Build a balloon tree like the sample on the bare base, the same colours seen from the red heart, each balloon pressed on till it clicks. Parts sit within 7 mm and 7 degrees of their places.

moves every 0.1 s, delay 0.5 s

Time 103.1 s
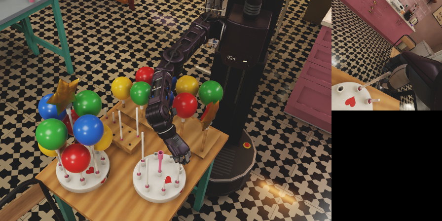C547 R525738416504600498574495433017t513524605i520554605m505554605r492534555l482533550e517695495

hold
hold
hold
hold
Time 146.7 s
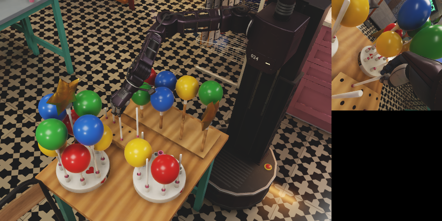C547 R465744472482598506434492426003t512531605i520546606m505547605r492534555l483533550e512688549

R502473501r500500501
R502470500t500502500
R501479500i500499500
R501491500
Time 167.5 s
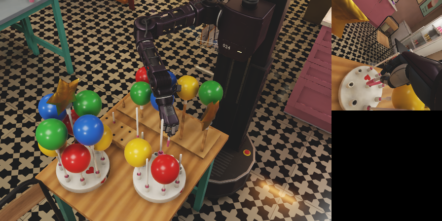C547 R518740443492599489543493410001t513532604i519546605m505546605r492535551l482534546e490686530

R502506498
hold
hold
hold
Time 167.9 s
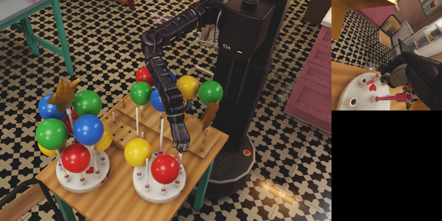C547 R527752436492599489543493410001t513532604i519546605m505546605r492535551l482534546e497694521

hold
hold
R501499501
hold
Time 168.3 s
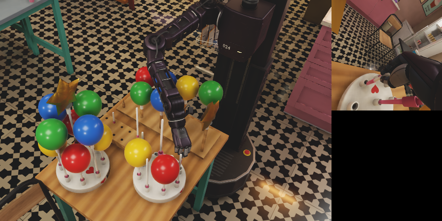C547 R528758434492599488543493410001t513532604i519546605m505546605r492535551l482534546e499696519

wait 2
R502501500
R503501500
R503502500
R503501500
R503501499
hold
R502500500
hold
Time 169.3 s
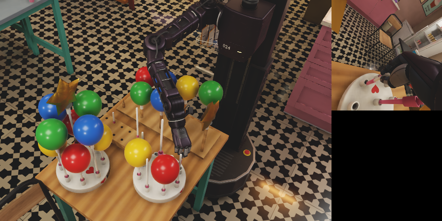C547 R528758434492599488543493410001t513532604i519546605m505546605r492535551l482534546e499696519

hold
R502500500
R502501498
R502504496t499502499i500498499m501498500
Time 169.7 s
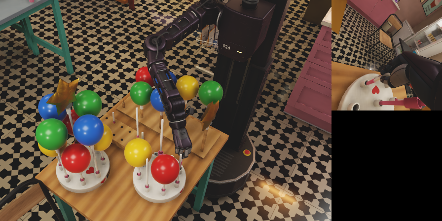C547 R529759434492599488543493410001t513532604i519546605m505546605r492535551l482534546e500696519

R502507496
R501507497
R499507498500500499500
R498509499500500497500
R497511500500500496500
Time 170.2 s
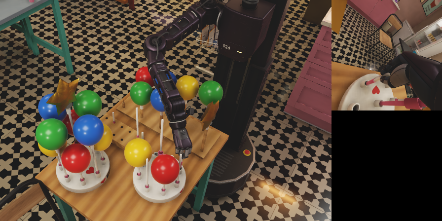C547 R529759434492599488543493410001t513532604i519546605m505546605r492535551l482534546e500697519

hold
hold
Rt502503500
hold
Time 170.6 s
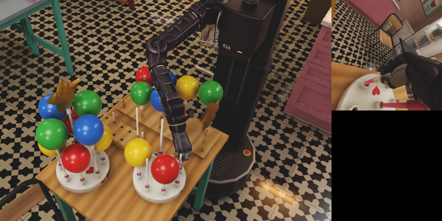C547 R529761432492599488543492410001t512532604i520545605m506546605r492535551l482534546e502699518

hold
R501499500
R501497500
R501497500
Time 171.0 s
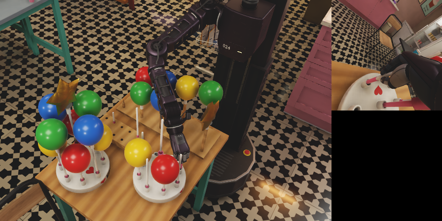C547 R528764432497599488543490410001t511532604i520545605m506546605r492535551l482534546e502701518

R500497500t502502499i500499500m499499499
R499498500i499500500r500499501l501499501
hold
Rt500503499i499498499
R501499500
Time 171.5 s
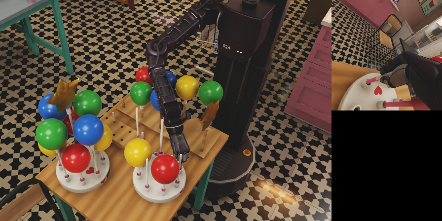C547 R528764432496599488543491410001t512531604i520545605m506546605r492535551l482534546e502701518

hold
Rr500501499l500501499
hold
R502499501
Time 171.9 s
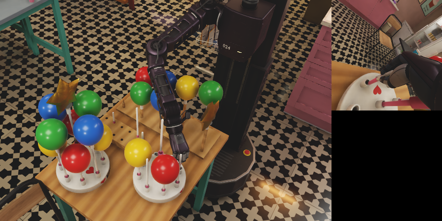C547 R527763432496599488543491410002t513531604i519546605m505545605r492534552l482533547e502701518

R503499501
R503499502
R503499502
R503499502
R503500502
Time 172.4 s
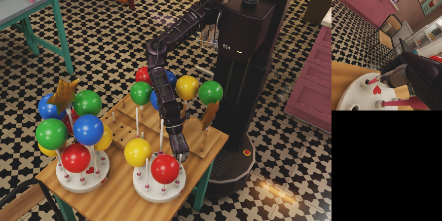C547 R527763432496599488543491410001t513532604i519546605m505545605r492535551l482534546e502701518

R503500502
hold
hold
R502499501
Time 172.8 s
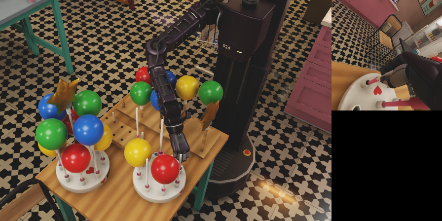C547 R528763432496599488543491410001t513532604i519546605m505545605r492535551l482534546e501700519

hold
hold
R501502499
R500505498
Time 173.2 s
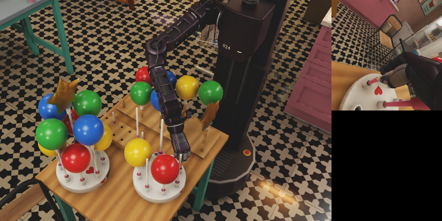C547 R528763433496599488543491410001t513532604i519546605m505545605r492535551l482534546e501700519

R501506498500500499500
R500506499
R500507501499500499500
R500508501499500499500
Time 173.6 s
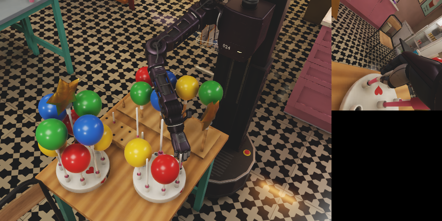C547 R529763433496599488543491410001t513532604i519546605m505545605r492535551l482534546e501700519

R501505501500500499500
hold
R501500500
hold
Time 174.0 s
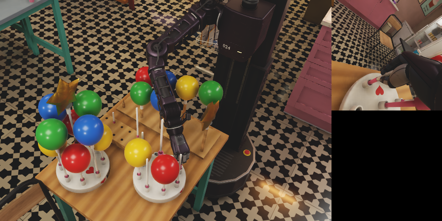C547 R528766432497599488543490410001t513532604i519546605m505545605r492535551l482534546e502702518

hold
R502504501499500500500
R502508502
R502509501499500500500
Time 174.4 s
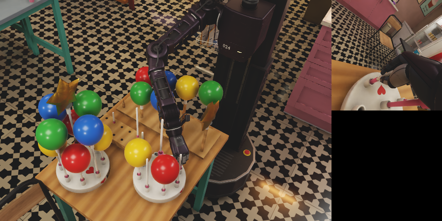C547 R528768432499599487543489410001t513532604i519546605m505545605r492535551l482534546e502704519

R501507500
hold
R502501501
hold
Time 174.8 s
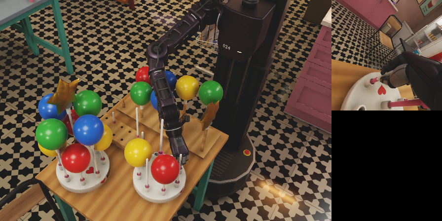C547 R528769432499599487543489410001t513532604i519546605m505545605r492535551l482534546e503705519

hold
Rt500503499
R501500500t500501500i500499500
Rt500499500i500501500m500501500
